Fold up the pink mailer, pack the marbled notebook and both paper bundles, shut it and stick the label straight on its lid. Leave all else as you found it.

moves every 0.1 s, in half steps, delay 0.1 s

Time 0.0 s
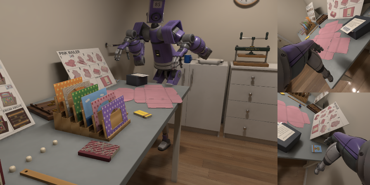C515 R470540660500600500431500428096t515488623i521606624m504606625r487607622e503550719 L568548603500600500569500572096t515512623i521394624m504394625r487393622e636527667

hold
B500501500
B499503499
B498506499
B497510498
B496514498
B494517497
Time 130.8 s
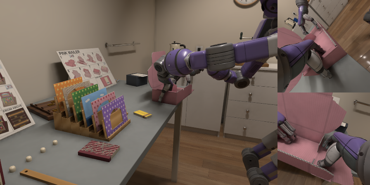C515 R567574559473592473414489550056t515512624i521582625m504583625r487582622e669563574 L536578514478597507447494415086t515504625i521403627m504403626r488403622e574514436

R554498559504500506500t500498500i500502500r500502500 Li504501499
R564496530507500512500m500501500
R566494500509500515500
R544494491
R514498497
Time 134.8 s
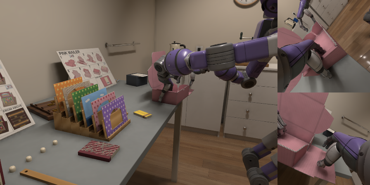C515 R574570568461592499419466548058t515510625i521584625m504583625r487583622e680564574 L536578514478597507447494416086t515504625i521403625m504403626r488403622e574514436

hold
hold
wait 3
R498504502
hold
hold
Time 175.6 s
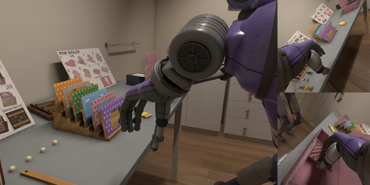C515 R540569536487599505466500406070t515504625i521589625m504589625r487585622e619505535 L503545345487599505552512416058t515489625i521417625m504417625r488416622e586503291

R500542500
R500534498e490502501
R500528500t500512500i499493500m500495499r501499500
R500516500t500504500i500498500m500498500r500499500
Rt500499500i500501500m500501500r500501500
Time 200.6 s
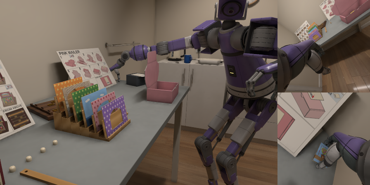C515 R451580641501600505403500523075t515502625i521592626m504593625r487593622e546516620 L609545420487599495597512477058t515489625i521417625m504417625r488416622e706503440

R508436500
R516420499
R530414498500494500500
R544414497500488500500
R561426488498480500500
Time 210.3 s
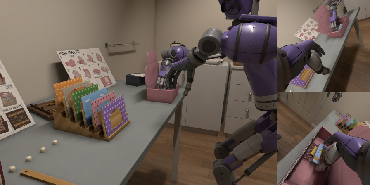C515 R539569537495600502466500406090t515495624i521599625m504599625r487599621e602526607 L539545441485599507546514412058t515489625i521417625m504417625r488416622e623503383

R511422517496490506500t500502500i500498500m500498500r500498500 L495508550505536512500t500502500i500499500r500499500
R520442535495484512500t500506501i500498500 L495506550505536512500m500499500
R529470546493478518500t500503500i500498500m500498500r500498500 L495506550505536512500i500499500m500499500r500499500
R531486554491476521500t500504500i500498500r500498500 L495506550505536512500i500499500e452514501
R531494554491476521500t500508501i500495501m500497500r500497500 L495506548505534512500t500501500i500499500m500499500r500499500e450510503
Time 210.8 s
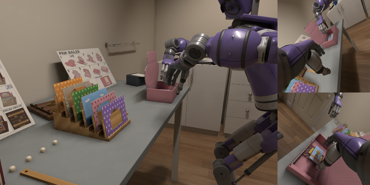C515 R544555544483599496480493402083t515499625i521596625m504597625r487597621e609521614 L538547455479596518512521403061t515491625i521415626m504415625r488415622e611505383

R531496554491474521500t500501500i500499500m500499500 L493506549505534512500i500499500
R531496554493474520500t500506500i500496500m500497500r500497500e564498526 L493506551505536512500t500501500i500499500m500499500r500499500
R531498554493474520500t500498499i500500499e559494523 L493506551505536512500i500499500m500499500r500499500
R531498554493474520500t500501500i500499500r500497500 L493506549505536510500t500501500i500499500m500499500r500498500
R531498556491474521500t500509500i500495500m500495500 L495506550505536510500i500499500m500499500r500499500
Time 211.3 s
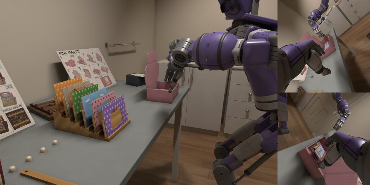C515 R552553558467593483505484401074t515504625i521592625m505594625r488593621e626521621 L536549468476593529478524406063t515492625i521414626m504414625r488413622e597505384

R529496556491474521500t500501500i500497500m499497500r500497500 L493506549505536512500t500502500i500499500m500499500r500499500
R529498556493474520500t500501500m499499500 L493506549505536512500i500499500m500499500
R527498550493476518500t500495500m500499500 L493506549505534512500i500499500m500499500r500499500
R516498529497486510500 L493508549507534512500i500499500m500499500
R505500510 L493508551507536512500t500501500i500499500m500498500r500499500
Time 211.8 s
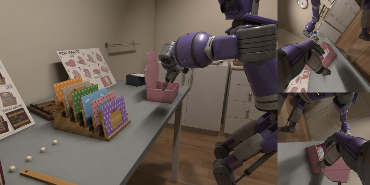C515 R559552572456584468530480407069t515506625i521589625m504590625r488590621e640521624 L535550482478589541446524419066t515494625i521413626m504413625r488412622e579501390

R500502500500500500500 L493506551505536512500i500499500m500499500r500499500
R500500500 L493506549505534512500t500502500i500499500m500499500r500499500
L493506551505536512500i500499500r500499500e435482548
L493506547505532510500e443482547
L494502528502520508500
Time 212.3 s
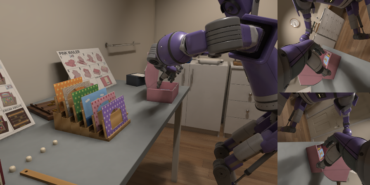C515 R559552572456584468531481407070t515504625i521589625m504590625r488590621e641521624 L533552496485584552420521443069t515496625i521411626m504411625r488411622e561496401

L498502508
hold
hold
hold
hold
L500498500
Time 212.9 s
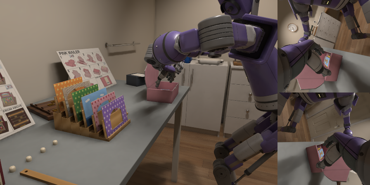C515 R559552572456584468531481407070t515504625i521589625m504590625r488590621e640521624 L533552498486584553417519448069t515496625i521411626m504411625r488411622e557495405

hold
hold
hold
R500496500 L500496500
R500484500e498506492 L500482500e506514496
R498468500502500502500e497506484 L500466500e510516493
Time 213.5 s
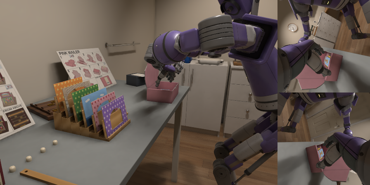C515 R559551572456584468531481407070t515504625i521589625m504590625r488590621e640521624 L533551498486584553417519448069t515496625i521411626m504411625r488411622e557495405

R498454500e495498480 L500456498e512502495
R500444500e493490480 L498446500500500502500e510490497
R500442500e493484482 L498442500e508484500
R500454500500500500500e495478484 L500452500e506480502
R500458500e497474484 L500456500e506480502
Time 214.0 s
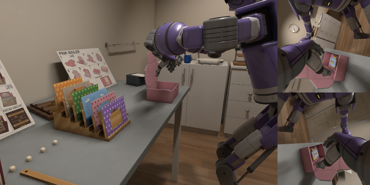C515 R559537572455583469531482407070t515504625i521589625m504590625r488590621e639520620 L532537498485583553417518448069t515496625i521411626m504411625r488411622e559495403

R500456500e497472484 L500456500e508480504
R500458500e497472482 L500458500e508480504
R500460500e497472480 L500460502e508482506
R500466500e499476478 L500466500e511488509
R500476500e498478474 L502476500e513496511
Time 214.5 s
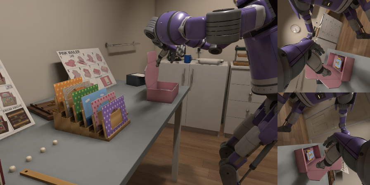C515 R559526572455583468531482407070t515504625i521589625m504590625r488590621e638512615 L532526498485583553417518448069t515496625i521411626m504411625r488411622e561489405

R500490498500500498500e498488474 L502490500500500498500e513510513
R502504498e499502482 L500504500e507520512
Le502516504
R500498500500500500500
hold
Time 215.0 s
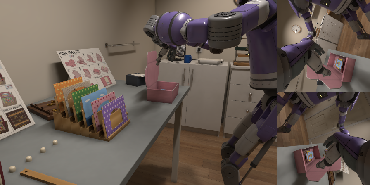C515 R559525572456584468531481407070t515504625i521589625m504590625r488590621e638511610 L533525498487584553417520448070t515496625i521411626m504411625r488411622e564492407

hold
R478534499 L483534511
R456566499 L465568524
R434570502 L446572533
R422546511 L430548536
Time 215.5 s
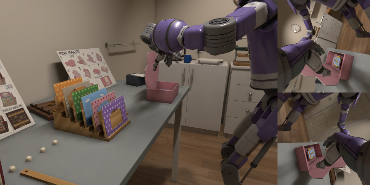C515 R553534572456584468531480407070t515504625i521589625m504589625r488590621e635513608 L528534501487584553417520448070t515496625i521411626m504411625r488411622e562496411

R413528515 L420528541
R411512515 L423514545e455502587
R440502498 L454504541
R469498476 L490498539
R484498465 L510498537
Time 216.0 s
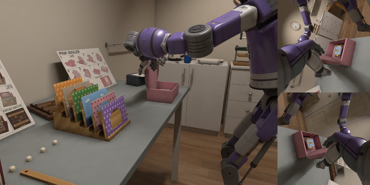C515 R534539573456584467531480407070t515504625i521589625m504589625r488590621e615509599 L511539512487584553417520449070t515496625i521411626m504411625r488411622e552500431

R488496467 L512496535498498500500
R495498476500510496500 L511498521496490496500
R503498490497520490500 L510498507496480492500
R510496495497524488500 L512496497493476490500
R510496495499524488500 L510496497493476490500m500499500
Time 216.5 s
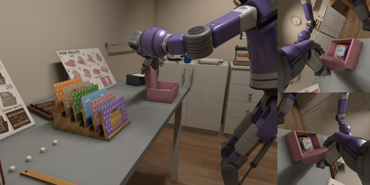C515 R532539567457586471521479405070t515504625i521589625m504589625r488590621e615512597 L515539518485586549423521440070t515496625i521411626m504411625r488411622e552501432

R510498495499526488500 L510496497495476490500
R508498496497526488500t500499500r500498500 L510498497495476488500t500499500i500501500m500501500r500501500
R510498491493524486500t500506500i500496500m500498500r500493500 L512498499495474486500t501497500i500502500r500506500
R509496489491526485500t501515500i500491500m500495500e523506511 L514498503497474482500t501488500i500507500m500504500
R509498489491528485500t502526498i500486500m500492499 L514496503499472482500t502477498i499513499m500507499e507492478
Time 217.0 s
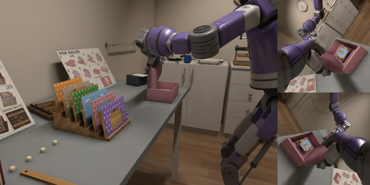C515 R535538566462590478496475403067t514506625i521587625m504588625r488588621e621515599 L518538517484590541442525423067t514495625i521413626m504412625r488412622e555501426

R507496488489528487500t503530496i500485499m500492499 L514496503499472482500t503469496i499516499m500509499
R507496486487526487500t502519498i500493500m500496500 L514496505503474482500t503477497i500510499m500505499
R505496484483524489500t502514497i500491498m500493500r499498500 L515498509507476482500i500507499m500505500
R503498484481524491500t501504499i500497499m500496500r499498500 L513498511507476482500t500497499i501500500m500502500r500502500
R503498484482522493500t501495500i500503500r499496500 L511498511509478481500t500506501i500496501m500502501r499504500
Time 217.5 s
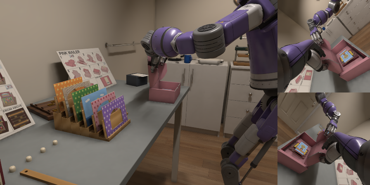C515 R537538563468592476469466411030t515528623i521569624m504577625r488583621e627517601 L521538518490592539467534412031t515472623i521430624m504422624r488417622e557500420

R501498486484518497500t501488501i500510501m500502500 L511498511511482487500t501512501i500492501m500500501r499504500
R499500488484514503500t501492501i500506501m500499501r500495500 L507498510514486493500t502507501i500496501m500502501r499506500
R497502488484512505500t502496501r500495500 L504500508514488495500r499505500
R497502488484512505500i500498500r500497500 L504502508516488493500t502500500i500503500m500502500
R497502488484512505500t502507500r500495500 L505502510516488493500t503493499r500506500
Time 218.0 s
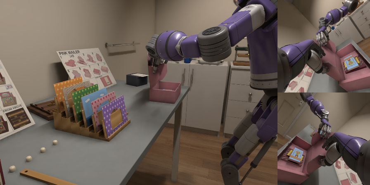C515 R537537559464587467457453423046t513515624i521576625m504576625r488576621e633522599 L523537521493588547484546413046t513485624i521424626m504424626r488424622e561502417

R499502490486512505500t503522496i500491499m500496499 L505502510514488495500t503480497i500509498m500505499
R500502494492508502500t503524495i500490498m500495498 L502502506508492498500t503478496i500510498
Rt503514497i500496499m500497499 L502500502504496498500t502488498i500504499m500502499
Rt501503500i500499500m500497500r500495500 L500498502t501498500i500500501m500502500r500504500
Rt500486503i500506502m500501501r500502500 Lt500511503i500493502m500499501r500497500
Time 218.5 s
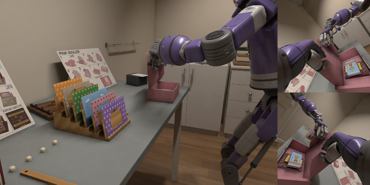C515 R537537557459584464453447430022t515532622i521567624m504571624r488571621e637525597 L524537522492584554492553416023t515469622i521433624m504428624r488429622e564505416

R500500500500498502500t500483503i500507502m500504501r500505500 L500500500500502502500t500514502i500493501m500497501r500495500
R506500508506488506500t500482502i500507501m500505501r500506500 L500500492499512510500t500514501i500493500m500496500r500493500
R513498517513476509500i500502500m500502500r500502500 L499500482497524516500i500498500m500499500r500498500
R513496523517472513500t500491500i500504500m500504500r500504500 L499498478495530520500t501508500i500496500m500496500r500496500
R514496525515472513500t500496499 L497496476495530520500
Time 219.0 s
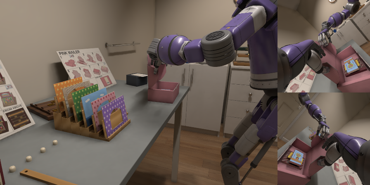C515 R539537560459584464464449422049t515511625i521575625m504575625r488575621e636524598 L524537520492584554478551417046t515486624i521425625m504426625r488425622e564505416

R514496527513470515500t500497499i500506500m500506500r500506500 L494496474497530520500t500506500i500494500m500494500r500494500e490492505
R512496529511470515500t500501500i500506500m500506500r500506500 L490498473501528520500t500501500e490492507
R510498533509474514500i500505500m500505500r500505500 L484498469503526516500i500495500m500495500r500495500
R508496538503480510500i500503500m500503500r500503500 L482496467505520510500t500499500i500496500m500496500r500496500
R508496538494496498500t500501500 L484496467504504494500
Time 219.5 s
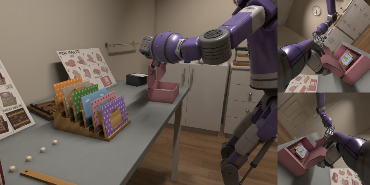C515 R542536568457582462492455411059t515509625i521583625m504583625r488583621e632520600 L521536513491582556449545427058t515491624i521418625m504418625r488417622e562504418

R510494533487514485500 L488494469501486480500t500499500i500499500r500499500
R512496525487524479500 L492496472498476474500
R509496519487526477500 L495496478496474474500t500498500i500501500r500501500
R507496518487526477500t500501500 L495496482496474474500t500499500m500501500
R507498516485526477500t500500499r500499500 L495496482496474472500t500499500m500501500
